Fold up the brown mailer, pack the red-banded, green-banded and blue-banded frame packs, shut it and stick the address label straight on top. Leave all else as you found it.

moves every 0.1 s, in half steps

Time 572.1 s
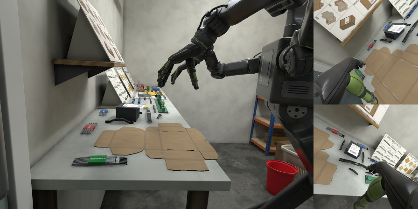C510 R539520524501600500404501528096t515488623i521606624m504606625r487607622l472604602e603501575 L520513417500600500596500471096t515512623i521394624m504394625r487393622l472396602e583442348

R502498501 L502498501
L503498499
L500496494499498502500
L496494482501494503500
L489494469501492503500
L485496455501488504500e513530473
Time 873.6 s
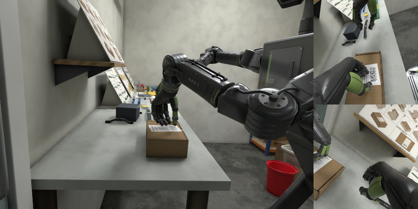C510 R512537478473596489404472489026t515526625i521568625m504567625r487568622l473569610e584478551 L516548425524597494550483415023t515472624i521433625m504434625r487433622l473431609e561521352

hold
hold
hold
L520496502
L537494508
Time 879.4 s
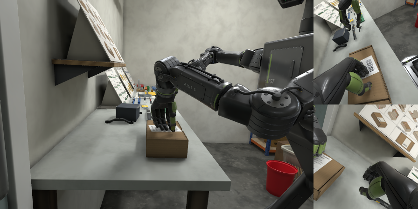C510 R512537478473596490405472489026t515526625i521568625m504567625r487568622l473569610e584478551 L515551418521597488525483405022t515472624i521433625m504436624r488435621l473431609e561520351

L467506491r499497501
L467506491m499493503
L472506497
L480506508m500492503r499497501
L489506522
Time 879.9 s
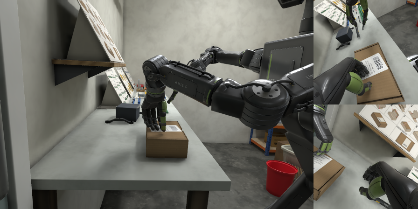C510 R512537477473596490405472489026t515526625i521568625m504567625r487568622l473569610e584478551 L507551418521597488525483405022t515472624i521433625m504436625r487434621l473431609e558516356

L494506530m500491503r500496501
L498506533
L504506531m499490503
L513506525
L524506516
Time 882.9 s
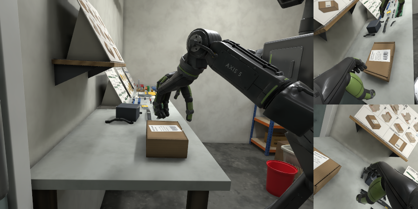C510 R515531484473596489405472489068t515505625i521588625m504588625r487589622l472591609e593479555 L517533392513599507577494436068t515495624i521412625m504411625r487411621l473412609e576520325

L488482416504464506500
L490482417503464505500
L490484421503466505500
L495490452503478503500
L499496485
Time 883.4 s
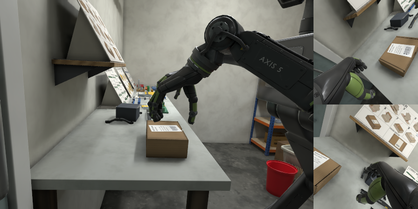C510 R516531483473596490405472489068t515505625i521588625m504588625r487589622l472591609e594479555 L513529372505599513592500462068t515495624i521412625m504411625r487411621l473412609e586518315

hold
hold
hold
hold
R502496501
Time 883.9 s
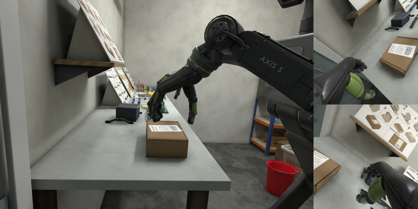C510 R515531484473596490404472489068t515505625i521588625m504588625r487589622l472591609e593479555 L513529372505599513592500462068t515495624i521412625m504411625r487411621l473412609e585518315

R502496501
R502496501
hold
hold
hold
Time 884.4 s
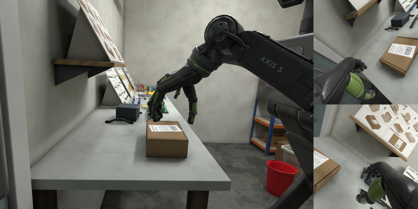C510 R515531484473596490405472489068t515505625i521588625m504588625r487589622l472591609e594479555 L513529372505599513592500462068t515495624i521412625m504411625r487411621l473412609e585518315

hold
hold
hold
hold
hold
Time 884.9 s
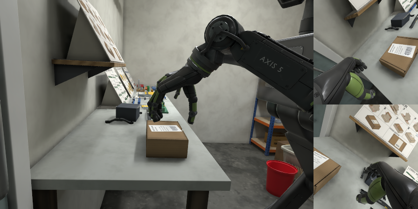C510 R515531484473596490405472489068t515505625i521588625m504588625r487589622l472591609e594479555 L513529372505599513592500462068t515495624i521412625m504411625r487411621l473412609e585518315

done
